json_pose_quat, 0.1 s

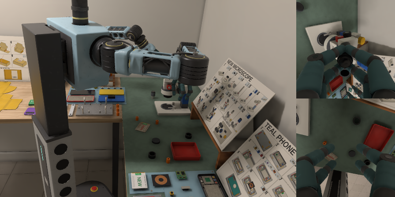R 433 -238 1022, -1 0 -100, -25 -97 0, 38, tips 19 -27 131, 19 27 131, -19 27 131, -19 -27 131. L 523 38 1074, 53 -40 -75, 59 -46 66, 0, tips 19 5 130, 19 -7 131, -19 -9 130, -19 6 130. Base. Camera -352 -959 1530, 56 69 -46, 79 -60 7
{"right": {"position": [0.433, -0.238, 1.022], "rotation": [0.000, 0.992, -0.127, -0.004], "gripper": 0.038, "thumb": [0.019, -0.027, 0.131], "index": [0.019, 0.027, 0.131], "middle": [-0.019, 0.027, 0.131], "ring": [-0.019, -0.027, 0.131]}, "left": {"position": [0.523, 0.038, 1.074], "rotation": [0.316, 0.839, 0.413, 0.162], "gripper": 0.000, "thumb": [0.019, 0.005, 0.130], "index": [0.019, -0.007, 0.131], "middle": [-0.019, -0.009, 0.130], "ring": [-0.019, 0.006, 0.130]}, "base": [0.000, 0.000, 0.000]}

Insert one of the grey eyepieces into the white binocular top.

{"left": {"position": [0.526, 0.036, 1.069], "rotation": [0.316, 0.838, 0.413, 0.163], "gripper": 0.001, "thumb": [0.018, -0.001, 0.127], "index": [0.019, 0.004, 0.126], "middle": [-0.019, 0.000, 0.126], "ring": [-0.019, -0.004, 0.125]}}
